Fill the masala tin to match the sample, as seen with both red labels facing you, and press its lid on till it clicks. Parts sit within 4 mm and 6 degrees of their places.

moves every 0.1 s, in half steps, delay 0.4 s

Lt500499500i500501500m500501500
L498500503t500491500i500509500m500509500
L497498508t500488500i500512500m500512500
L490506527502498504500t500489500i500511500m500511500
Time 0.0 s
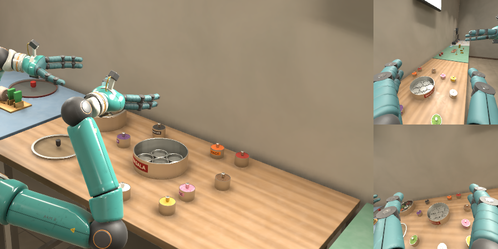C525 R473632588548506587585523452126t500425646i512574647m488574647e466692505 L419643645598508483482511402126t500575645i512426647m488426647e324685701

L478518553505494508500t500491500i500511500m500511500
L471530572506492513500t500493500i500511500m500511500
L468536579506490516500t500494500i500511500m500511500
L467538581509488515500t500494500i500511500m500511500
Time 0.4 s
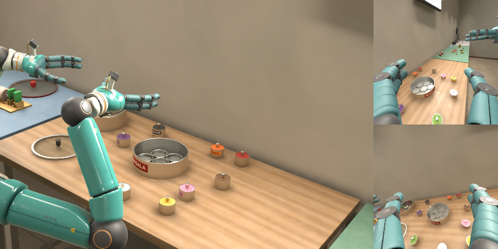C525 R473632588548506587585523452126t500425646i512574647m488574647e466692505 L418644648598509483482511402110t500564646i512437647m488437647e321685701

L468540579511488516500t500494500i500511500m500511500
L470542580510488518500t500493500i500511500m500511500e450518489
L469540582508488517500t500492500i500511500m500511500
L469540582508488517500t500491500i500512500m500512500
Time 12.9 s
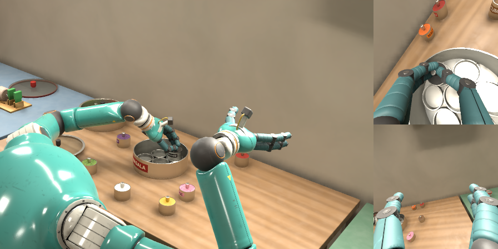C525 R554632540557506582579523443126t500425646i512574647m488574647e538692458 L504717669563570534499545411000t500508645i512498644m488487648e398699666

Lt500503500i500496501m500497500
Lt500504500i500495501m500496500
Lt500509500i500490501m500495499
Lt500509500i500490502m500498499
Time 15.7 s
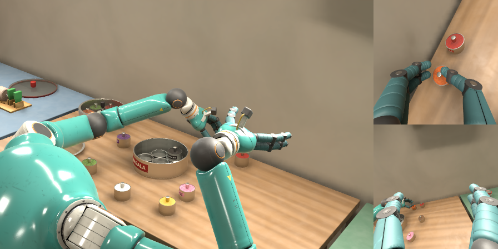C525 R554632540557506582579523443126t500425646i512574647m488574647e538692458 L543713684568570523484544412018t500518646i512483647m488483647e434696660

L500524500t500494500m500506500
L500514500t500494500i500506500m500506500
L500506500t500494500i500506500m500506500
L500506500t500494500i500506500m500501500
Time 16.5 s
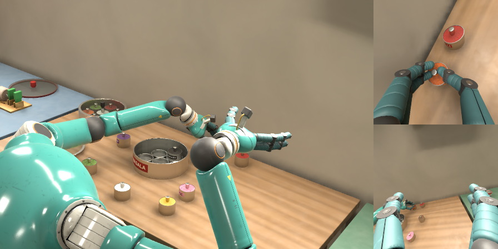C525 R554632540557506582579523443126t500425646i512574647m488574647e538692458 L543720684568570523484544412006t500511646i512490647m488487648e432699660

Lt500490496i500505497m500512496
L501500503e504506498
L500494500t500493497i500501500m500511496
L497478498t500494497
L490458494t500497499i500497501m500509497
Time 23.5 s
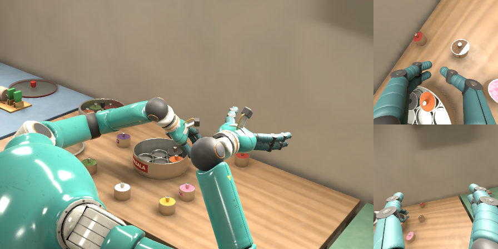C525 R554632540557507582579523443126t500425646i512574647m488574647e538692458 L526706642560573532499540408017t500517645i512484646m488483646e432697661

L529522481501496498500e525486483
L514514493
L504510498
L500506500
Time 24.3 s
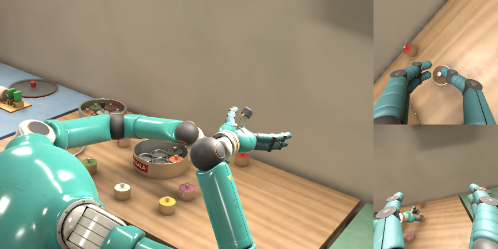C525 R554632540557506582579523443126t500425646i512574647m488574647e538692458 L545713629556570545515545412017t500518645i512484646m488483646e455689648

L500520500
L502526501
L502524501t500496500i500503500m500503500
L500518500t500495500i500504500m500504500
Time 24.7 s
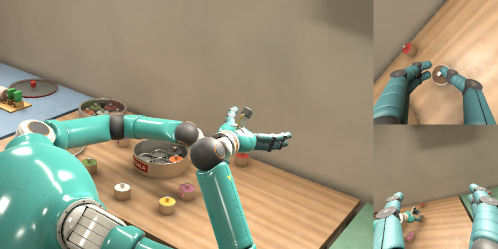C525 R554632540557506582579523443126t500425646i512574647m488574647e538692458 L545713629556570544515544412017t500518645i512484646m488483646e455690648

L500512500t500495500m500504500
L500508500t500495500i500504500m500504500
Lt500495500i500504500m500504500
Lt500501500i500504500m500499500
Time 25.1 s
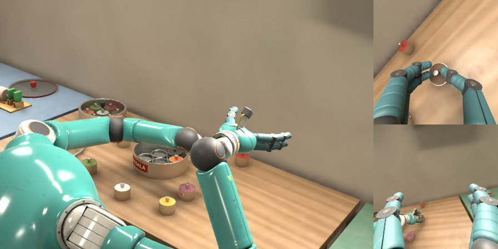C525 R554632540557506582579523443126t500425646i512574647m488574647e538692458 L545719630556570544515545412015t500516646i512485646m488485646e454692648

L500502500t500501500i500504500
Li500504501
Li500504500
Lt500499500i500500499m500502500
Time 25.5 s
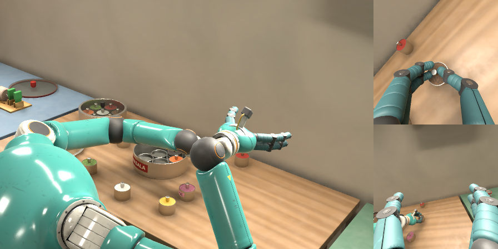C525 R554632540557506582579523443126t500425646i512574647m488574647e538692458 L545720630556570544514544412006t500511646i512489646m488487647e454693648

L500500500t500495498i500502498m500505499
L500494500t500492496i500504497m500507497
L496480502t500493497
L492464505500498500500t500496499i500501500m500504499
L477446514500490500500t500498500i500498501e495462511
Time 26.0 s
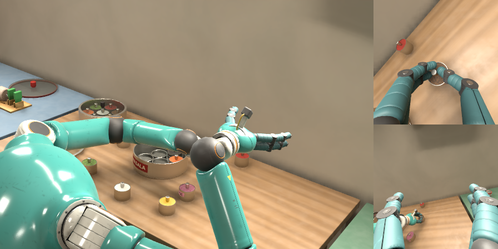C525 R554632540557506582579523443126t500425646i512574647m488574647e538692458 L545720629556570544514544412004t500511645i512494646m488486647e454693648

L458434525500482500500i500498501e487442520
L439438532500478500500t500496498i500500501m500506498e474426529
L427452539500474500500t500495498i500501500e463424531
L420462546499474502500t500494497i500502499m500507497e454432530
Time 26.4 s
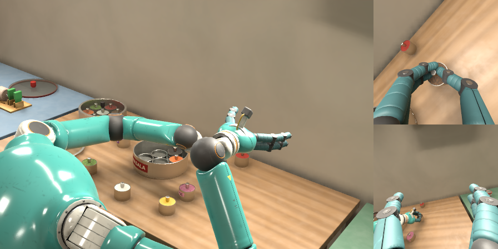C525 R554632540557506582579523443126t500425646i512574647m488574647e538692458 L543715630555570545516544412001t500510645i512496644m488486647e454691649

L418470547499474502500t500493497i500503498e446432529
L418478547500474500500m500508497e439438528
L415482547500472500500e437444524
L414488549499474502500t500493497i500502500m500509497e437462521
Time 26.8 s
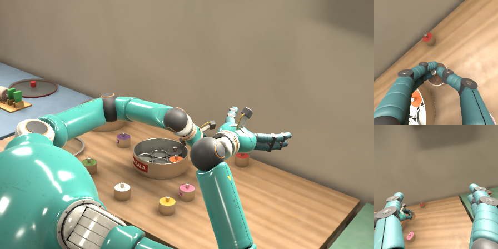C525 R554632540557506582579523443126t500425646i512574647m488574647e538692458 L529702638547570554531544416001t500510645i512496645m488487647e448676655

L415492550499474502500e435466520
L415496550499472502500e433472516
L416500549499474502500
L416508549499474502500
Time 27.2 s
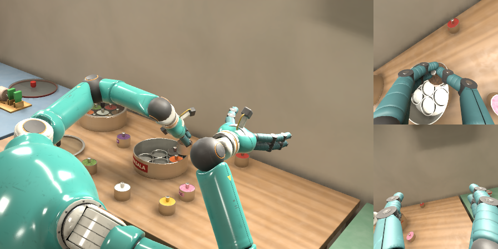C525 R554632540557506582579523443126t500425646i512574647m488574647e538692458 L508697651534570563549544425000t500509645i512498644m488487647e431661662

L420510546500476500500
L436520537500482500500
L459522523
L481518511
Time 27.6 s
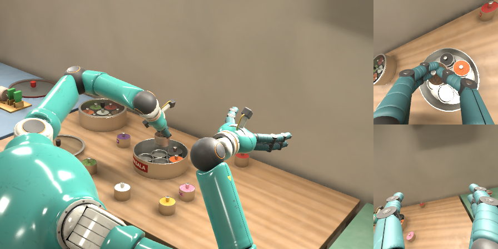C525 R554632540557506582579523443126t500425646i512574647m488574647e538692458 L491697660522570568561544434000t500509645i512498644m488487647e420658665

L493512503
L500508500
L500504500500498500500
hold
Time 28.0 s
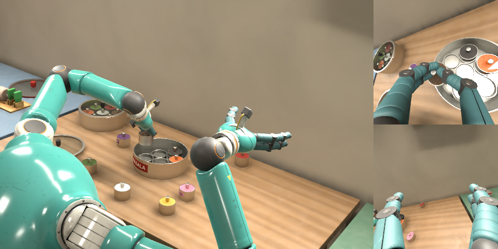C525 R554632540557506582579523443126t500425646i512574647m488574647e538692458 L479701668515570570568544441000t500509645i512498644m488487647e407658667

hold
L504508498
L505518496
L504534498
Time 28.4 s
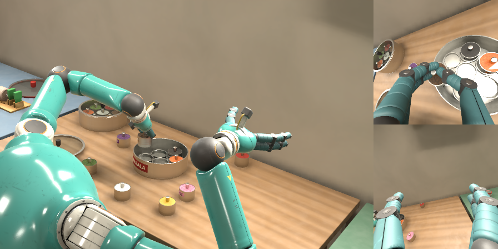C525 R554632540557506582579523443126t500425646i512574647m488574647e538692458 L478702668514570570568544442000t500509645i512498644m488487647e407659667

L501548498
L501550498
L500544500
L500532500
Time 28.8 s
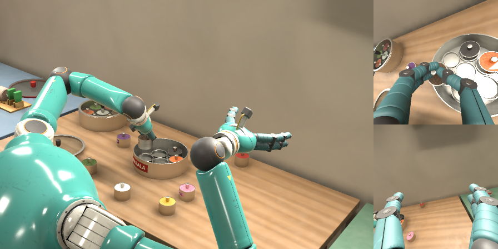C525 R554632540557506582579523443126t500425646i512574647m488574647e538692458 L479705667514570570568544442000t500509645i512498644m488487647e408660667

L500522500e502502501
L500514500
L500506500t500495498m500508497
L500504500t500498499m500503499
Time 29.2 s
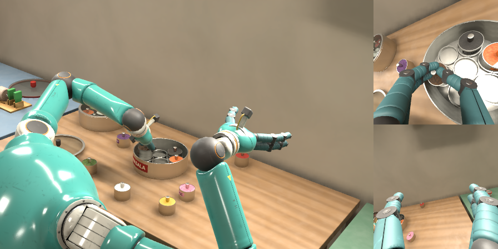C525 R554632540557506582579523443126t500425646i512574647m488574647e538692458 L479715667514570570568544442000t500509645i512498644m488487647e409664668

L500504500t500501500i500499500m500499500
Lt500502500i500497500m500498500
Lt500503500i500496500m500496500
Lt500505500i500495500m500496500
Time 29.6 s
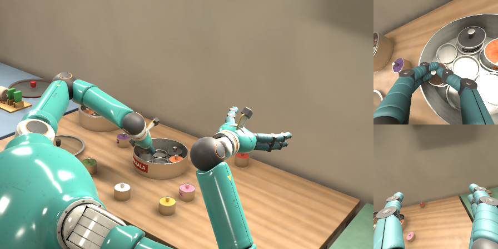C525 R554632540557506582579523443126t500425646i512574647m488574647e538692458 L479718667514570570568544442000t500509645i512498644m488487647e409665668

Lt500508501i500489502m500495500
Lt500509501i500489502m500499500
Lt500510502i500491502m500501500
Lt500510502i500495501
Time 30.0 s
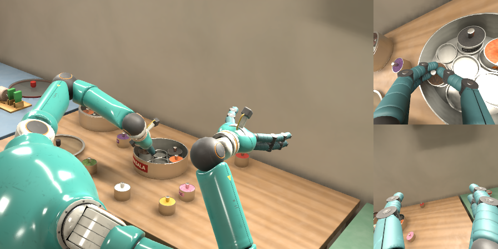C525 R554632540557506582579523443126t500425646i512574647m488574647e538692458 L479718667514570570568544442004t500511644i512496644m488484647e409665668

L501502498t500510503
L502496497t500510503i500498500
L504488491499502502500t500510503
L509474468499506502500
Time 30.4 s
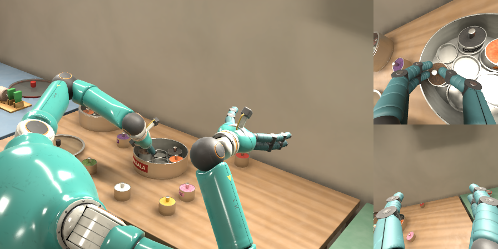C525 R554632540557506582579523443126t500425646i512574647m488574647e538692458 L479718667514570570568544442014t500515644i512485646m488482647e409665668

L516458441500510500500
L522458421500514500500t500496500e553476489
Re500500500 L525468409499518502500t500494499e562458481
L526478405498520503500t500494499e568446472
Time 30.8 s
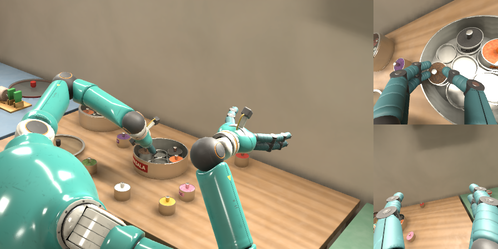C525 R554632540557506582579523443126t500425646i512574647m488574647e538692458 L479716666515570569567544441023t500523646i512483646m488483647e410664668

L525482402498520503500t500496499e570440464
L525482402497520501500e571434453
L525490402496520502500e568432446
L527494403496520502500e567446443
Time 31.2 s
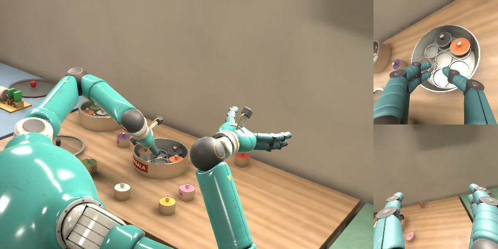C525 R554632540557507582579523443126t500425646i512574647m488574647e538692458 L485708647523571567559544433021t500521646i512483646m488483647e420659665

L527496403496520502500e567464443
L527500403496520502500e566470438
L527504403496520502500e563470431
L526512405499520502500e563482431
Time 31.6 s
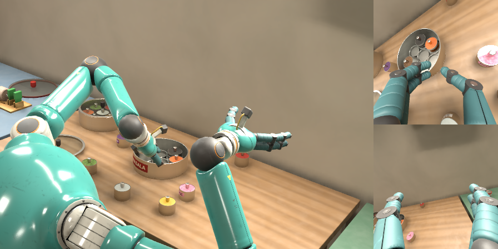C525 R554632540557506582579522443126t500425646i512574647m488574647e538692458 L490705626532572562548544424018t500518645i512483646m488483647e436645655

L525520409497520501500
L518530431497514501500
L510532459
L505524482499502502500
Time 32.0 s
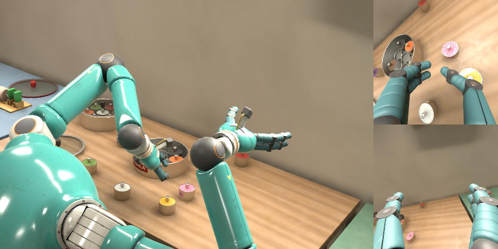C525 R554632540557506582579523443126t500425646i512574647m488574647e538692458 L497705604539574555535543417018t500518645i512483646m488483647e451637641

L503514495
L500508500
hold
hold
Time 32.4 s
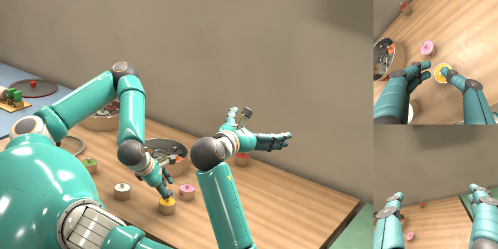C525 R554632540557506582579523443126t500425646i512574647m488574647e538692458 L500712590543575551527543414018t500518645i512483646m488483647e463640629

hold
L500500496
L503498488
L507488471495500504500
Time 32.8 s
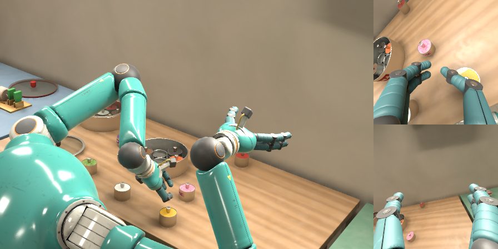C525 R554632540557506582579523443126t500425646i512574647m488574647e538692458 L500713590543575550527543414018t500518645i512483646m488483647e463641629

L507482459492500509500
L505494463495500508500
L502508478
L501510491
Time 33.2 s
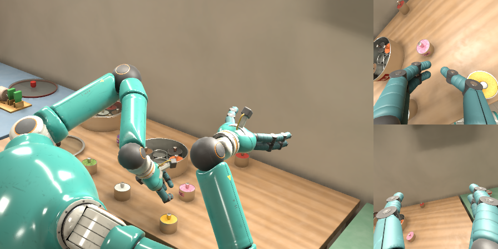C525 R554632540557506582579523443126t500425646i512574647m488574647e538692458 L501712587542576549527542413018t500518645i512483646m488483647e465640627

L500508500
hold
L500504500
hold
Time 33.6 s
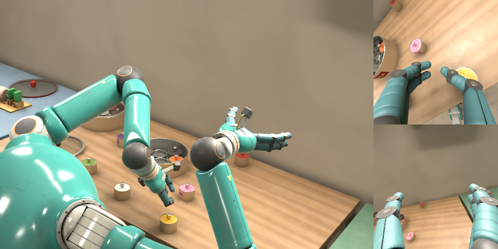C525 R554632540557506582579523443126t500425646i512574647m488574647e538692458 L501712581539579548525541412018t500518645i512483646m488483647e467641623

hold
hold
L502498494
L502498482
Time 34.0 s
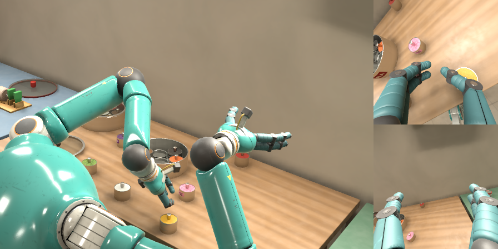C525 R554632540557506582579523443126t500425646i512574647m488574647e538692458 L501713582539579547525541412018t500518645i512483646m488483647e467641623

L503490454503500495500e519488448
L504486434506500490500e522470414
L504494438505500492500e514466419
L504504460502500497500e509484446
L501510484
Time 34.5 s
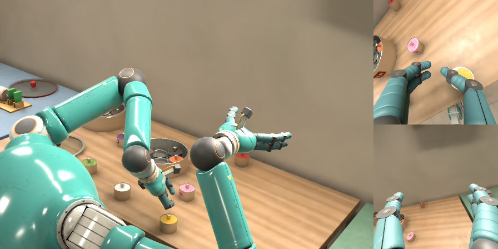C525 R554632540557506582579522443126t500425646i512574647m488574647e538692458 L502713579539579548525541412018t500518645i512483646m488483647e468641622

L499508497
L500506500
hold
L500502500
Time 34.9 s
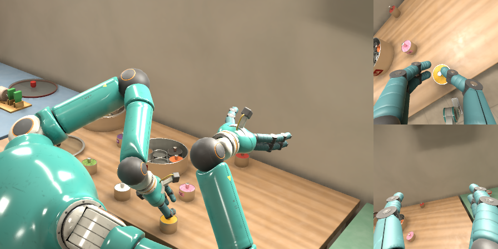C525 R554632540557506582579523443126t500425646i512574647m488574647e538692458 L502712567543575550527542414018t500518645i512483646m488483647e472636606

hold
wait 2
L500508500
L500516500
L499522502
